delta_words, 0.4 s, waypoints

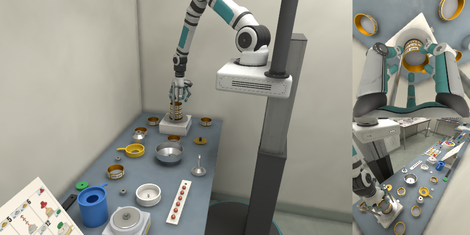R 26 536 1488, 0 100 0, -97 0 23, 67, tips 0 -41 147, 40 -13 147, 25 34 147, -25 34 147, -40 -13 146. Base. Camera 749, 0 41 91, 100 -1 0

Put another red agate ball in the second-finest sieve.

R right 73 near 22 tipaway 0 close 24t500512500i489504500m492489500r507490500l510504500 B500500500
